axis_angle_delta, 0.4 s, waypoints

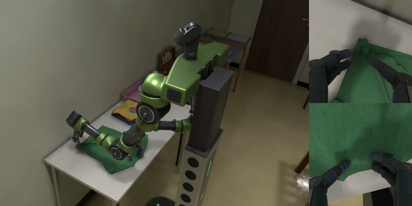R 296 8 19, 0 0 -100, -25 -97 0, 40, tips 0 -29 146, 12 28 147, -12 28 147. L 644 132 93, 14 0 -99, 24 -97 3, 34, tips 0 26 145, 12 -25 147, -12 -25 147. Base. Camera -393 1144 1328, 38 -74 -55, -86 -50 8

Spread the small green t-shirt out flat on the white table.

right position: -0.1 0.0 -0.4; gripper: 4.0; thumb: 0.0 0.1 0.0; index: 0.0 0.0 0.0; middle: 0.0 0.0 0.0
left position: 0.0 0.0 0.0; gripper: 3.4; thumb: 0.0 0.0 0.0; index: 0.0 0.0 0.0; middle: 0.0 0.0 0.0
base: 0.0 0.0 0.0
